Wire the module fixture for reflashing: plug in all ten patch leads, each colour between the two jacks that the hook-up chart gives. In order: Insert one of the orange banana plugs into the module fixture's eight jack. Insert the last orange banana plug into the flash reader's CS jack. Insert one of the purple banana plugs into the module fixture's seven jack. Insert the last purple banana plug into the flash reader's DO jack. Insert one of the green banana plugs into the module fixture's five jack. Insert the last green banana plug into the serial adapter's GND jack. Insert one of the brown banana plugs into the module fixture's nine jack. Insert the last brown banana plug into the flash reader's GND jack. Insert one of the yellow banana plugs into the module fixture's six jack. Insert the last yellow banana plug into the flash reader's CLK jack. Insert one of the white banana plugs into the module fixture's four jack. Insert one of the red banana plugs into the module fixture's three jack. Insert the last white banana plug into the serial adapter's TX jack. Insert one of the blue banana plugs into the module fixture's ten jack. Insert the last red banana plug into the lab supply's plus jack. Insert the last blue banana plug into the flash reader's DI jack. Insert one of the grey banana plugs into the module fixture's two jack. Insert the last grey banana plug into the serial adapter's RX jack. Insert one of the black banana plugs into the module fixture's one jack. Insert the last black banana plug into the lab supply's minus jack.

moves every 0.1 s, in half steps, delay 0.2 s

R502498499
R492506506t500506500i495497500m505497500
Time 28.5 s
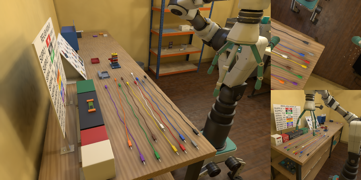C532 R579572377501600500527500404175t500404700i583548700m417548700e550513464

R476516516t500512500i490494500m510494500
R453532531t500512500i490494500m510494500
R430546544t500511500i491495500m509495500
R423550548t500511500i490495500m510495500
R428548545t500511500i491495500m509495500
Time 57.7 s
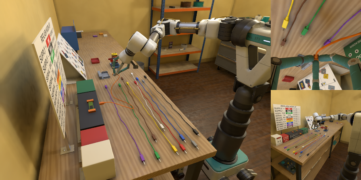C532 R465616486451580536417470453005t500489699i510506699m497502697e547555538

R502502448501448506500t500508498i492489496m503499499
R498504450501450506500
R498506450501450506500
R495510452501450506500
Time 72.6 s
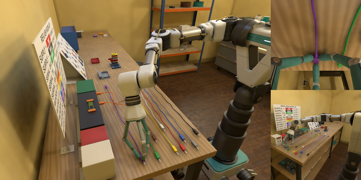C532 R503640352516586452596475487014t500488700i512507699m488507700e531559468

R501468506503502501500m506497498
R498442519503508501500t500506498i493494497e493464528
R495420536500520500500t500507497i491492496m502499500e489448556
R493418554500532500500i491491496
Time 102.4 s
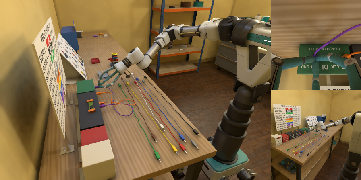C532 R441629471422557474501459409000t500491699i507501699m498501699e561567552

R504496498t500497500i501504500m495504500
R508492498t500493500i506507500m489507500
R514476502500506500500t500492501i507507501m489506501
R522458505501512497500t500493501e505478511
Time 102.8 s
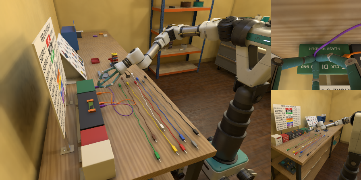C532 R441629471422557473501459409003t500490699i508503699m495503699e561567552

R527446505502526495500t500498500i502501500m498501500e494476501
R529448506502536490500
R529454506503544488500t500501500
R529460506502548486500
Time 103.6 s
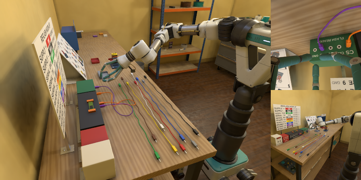C532 R448618475423564501467461414019t500483700i514508699m486508699e557564549

R535482517498552486500
R535486519498550486500
R534492519498550486500
R534496519496550487500e474498464
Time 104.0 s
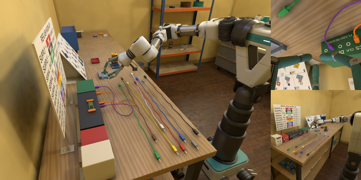C532 R454615479431570520442464427019t500483700i514508699m486508699e552564543

R532502520494550487500e474496464
R532506520494550487500e478500468
R530510521492550488500
R528514522490550489500
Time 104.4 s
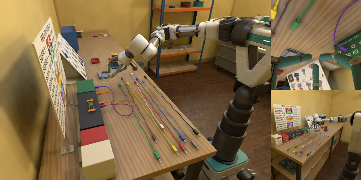C532 R460616484445575535422467447019t500483700i514508699m486508699e547564537

R526520518490550489500
R525524519491550491500
R521528517489550492500
R518532516489550492500
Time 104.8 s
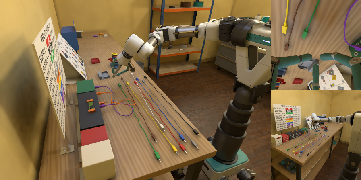C532 R465619488461581544408470473019t500483700i514508699m486508699e545565532

R518538514488550493500
R514544511488546494500e491506480
R511552510491536495500e495498489
R510552506495522498500e498498496
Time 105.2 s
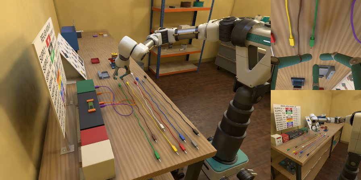C532 R469625491477585548403474501019t500483700i514508699m486508699e543568528

R508538503
hold
hold
R502500499
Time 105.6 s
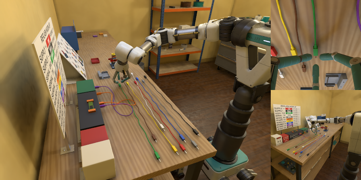C532 R471633492485587548404476514019t500483700i514508699m486508699e542568527

hold
hold
R504506498500498500500
R504516498500496500500
R504524498
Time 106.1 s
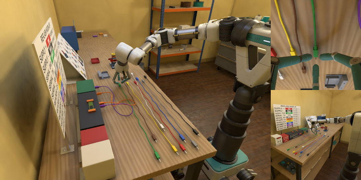C532 R471634492485587548404475514019t500483700i514508699m486508699e542568527

R504526498
R502522499
R502518499
hold
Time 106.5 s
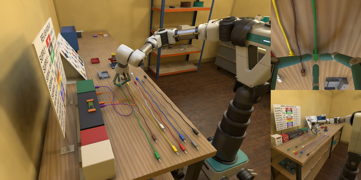C532 R471637492484587547404476513019t500483700i514508699m486508699e543570527

hold
R504500498
hold
hold
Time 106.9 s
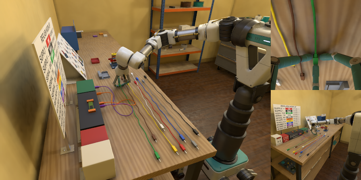C532 R471640492484587547404476513019t500484699i514508699m486508699e543571527

Rt500505500i496498500m504498500
hold
Rt500505500i496498500m504498500
Rt500501499i499499499m502499499
Rt500506498i493495497m508496497
Rt500507497i491494496m510495496
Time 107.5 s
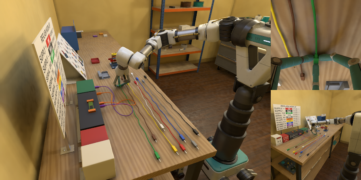C532 R471640492484587547404475513013t500488700i511507700m488507700e543571526

R504486498m509495497
R504466494
R507442483501492502500t500506498i492493497m505496499
R512420465504478503500t500507498i491491496m505497498
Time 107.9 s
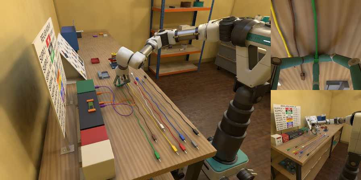C532 R471639492484587547404475513008t500489699i510507699m493504698e543571527

R516416450504466505500
R520426440506456504500e495472504
R519440433506454504500m503499499e496476502
R522452430506452504500e495480498
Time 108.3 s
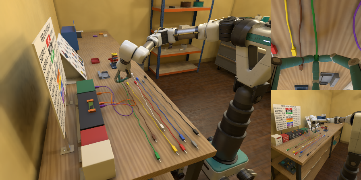C532 R472628486477586546404474500005t500489699i509507699m496502697e542568527

R520460426506452504500i492490496
R521466423506450504500
R520472422506450504500
R519476420504450505500
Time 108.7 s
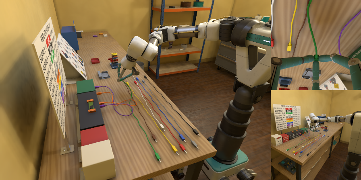C532 R474620475463583541408472474005t500489699i510507699m496502697e541564527

R518482421504450505500
R515484420503450507500
R515488420503450507500e498496496
R513492421502452508500i492489496m502500500e498496496
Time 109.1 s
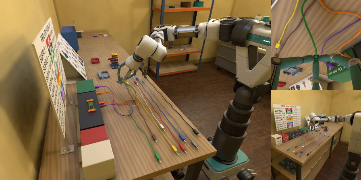C532 R475617462451581531419471448005t500489699i510507699m496502697e540564525

R513496421502452508500
R510498420502450508500
R506502420502450508500
R504506420501450506500
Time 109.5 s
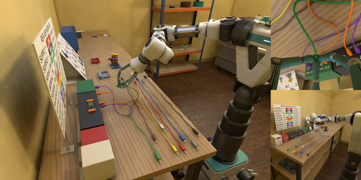C532 R476616448441579518437469428005t500489699i510506699m497502697e540563524

R501510422501450506500
R497514424499450507500
R493518424499450507500e503506507
R489524426497450508500e505508506
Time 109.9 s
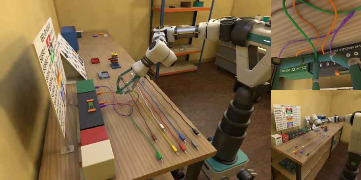C532 R476617434435576501461468414005t500489699i511506699m497502697e539564523

R478534426497454508500e501512497
R466548423497460508500t500509497i490489495
R456554430498470505500t500510496i489488494m503498499
R456550445t501512496i487487494m504497498
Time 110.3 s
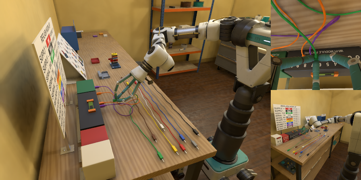C532 R473621421435574483486466407005t500489699i511506699m497502697e540566522

R466536465i487486493m505497498
hold
R492508493t501508498i492490496m499501501
hold
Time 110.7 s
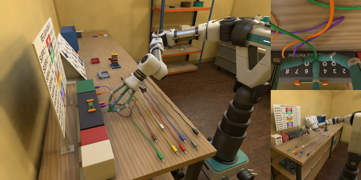C532 R466629412436573476496465406004t500489699i510506699m497502697e538569517

R502498499500498500500t501509497i491489495
hold
hold
hold
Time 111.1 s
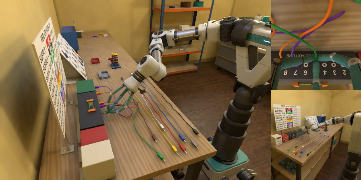C532 R465630412436573476496465406005t500489699i510506699m496503697e538570516

R499498498500506504500
R498496496498512510500
R498498496498512510500
R497496495497510508500
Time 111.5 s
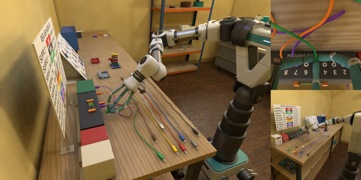C532 R465630412435572476496465406005t500489699i510506699m496503697e538570517

R496496495498506505500
R494498496
R491498495
R491496495
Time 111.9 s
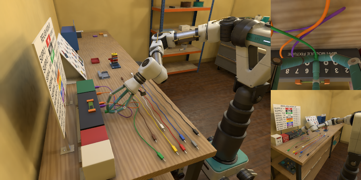C532 R464630412431569479492464407005t500489699i510506699m496503697e538572515

hold
R498496496
hold
hold
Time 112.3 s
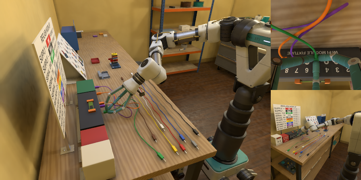C532 R463630411430569479492464407005t500489699i511506699m496503697e538573514

R501498497501500502500t501512495i486487493m505496497
R499498498500500504500t501513495i485486493m506495497
R496500497t501513495
R492500497500500504500t501514495i484485492m506496497
R488498494t501516494i482483490m508495496
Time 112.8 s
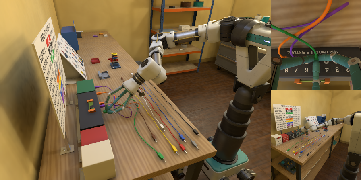C532 R462630411430568479492464407004t500490699i510506699m497502697e538573513

R486498493t501518493i479482489m510493495
Rt501519493i478482489m511493495
R494498496t501519492
Rt501518493m510494496
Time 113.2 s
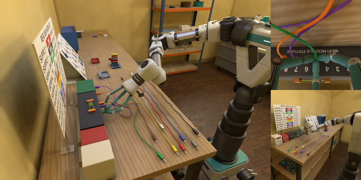C532 R461630411429567479493463407003t500490699i511505699m498501696e538573513

hold
hold
R502500499498500505500t501509497i489491495m505497498
R508502503496498511500t500501500i499500500m500500501
R516504506494496516500t500499500i501500500m499501500
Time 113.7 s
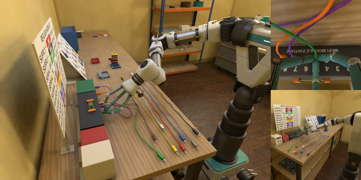C532 R461630410429567479493463407003t500490698i511505699m498501695e538573513

R523504507493494519500t500499500i501500500m498501500e517518532
R527502505494494516500
R524502504495496513500m499500500
Rm499501500
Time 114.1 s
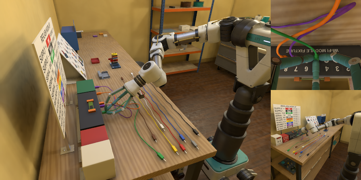C532 R462630411425561476497461408007t500487699i512507699m498501696e539576515

R509500500498498505500t500499500m495503502
Ri500501500m493504502
Rm494504503
Rt500499501m496503502
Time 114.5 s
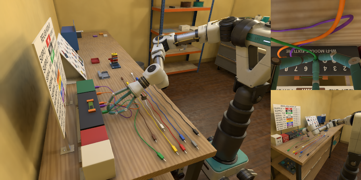C532 R464630411422556473501459409008t500487699i512506699m495503696e541578518

hold
Rm498501500
Rm499500500
R502498499
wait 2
Rt500506499i497498500m504498500
hold
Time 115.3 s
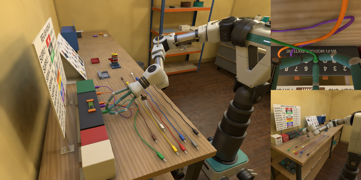C532 R464630411422556473502459409015t500486700i512507699m488507699e541578518

Rt500505500i496498501
Rt500504500i496498500m504498500
Rt500499500i496498500
Ri499500500m504498501
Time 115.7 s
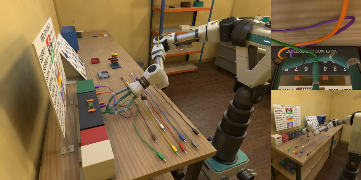C532 R464630411422556473502459409006t500491700i509505700m492505699e541578518

Rm504498501
Rt500502499i498498499m501499499
Rt500506498i492495497m505497497
Rt500507498i491495496m506496496
